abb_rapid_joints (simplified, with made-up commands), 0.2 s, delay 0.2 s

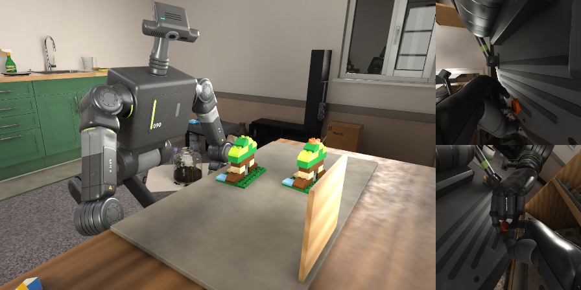R joints 47 26 -116 70 39 4 -6, 224 -60 262, -4 8 -100, 6 99 8, 0, tips 33 78 94, 29 110 121, 5 41 64, -10 37 59, -22 38 55. L joints 22 25 -86 66 -6 13 -44, 203 11 268, 56 -39 -73, 57 82 0, 31, tips 15 -15 125, 15 -78 125, 6 -44 74, -10 -40 66, -22 -39 60. Torso joints 108. Base. Camera 880 -691 1117, -57 76 -31, 80 60 1
T_ROB_R: MoveAbsJ [46.7,26.1,-115.6,69.7,39.1,4.5,-6.3], v10, fine, tool0;
T_ROB_R: g_MoveTo 0.0;
T_ROB_R: Set_thumb [32.8,77.8,94.1];
T_ROB_R: Set_index [29.2,110.1,121.1];
T_ROB_R: Set_middle [5.3,40.6,64.4];
T_ROB_R: Set_ring [-9.5,37.3,59.2];
T_ROB_R: Set_little [-22.1,37.6,54.9];
T_ROB_L: MoveAbsJ [22.0,25.4,-85.8,65.7,-5.7,13.3,-43.9], v10, fine, tool0;
T_ROB_L: g_MoveTo 31.0;
T_ROB_L: Set_thumb [15.0,-15.0,124.6];
T_ROB_L: Set_index [15.2,-78.4,125.3];
T_ROB_L: Set_middle [6.2,-43.7,74.0];
T_ROB_L: Set_ring [-9.6,-40.0,66.5];
T_ROB_L: Set_little [-21.6,-39.1,59.9];
Set_torso [107.8];
Set_base [0.0,0.0,0.0];

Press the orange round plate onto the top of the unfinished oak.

T_ROB_R: MoveAbsJ [46.6,25.9,-115.8,69.2,39.1,4.8,-6.2], v10, fine, tool0;
T_ROB_R: Set_thumb [32.8,77.7,94.1];
T_ROB_R: Set_index [29.1,110.8,120.9];
T_ROB_R: Set_middle [5.3,40.6,64.3];
T_ROB_R: Set_ring [-9.6,37.4,59.0];
T_ROB_R: Set_little [-22.0,37.6,54.9];
T_ROB_L: g_MoveTo 31.2;
T_ROB_L: Set_thumb [14.9,-14.9,124.7];
T_ROB_L: Set_index [15.1,-77.8,125.3];
T_ROB_L: Set_middle [5.5,-43.7,74.2];
T_ROB_L: Set_ring [-9.6,-40.1,66.6];
T_ROB_L: Set_little [-21.4,-39.2,59.9];
Set_base [0.0,-0.1,0.0];
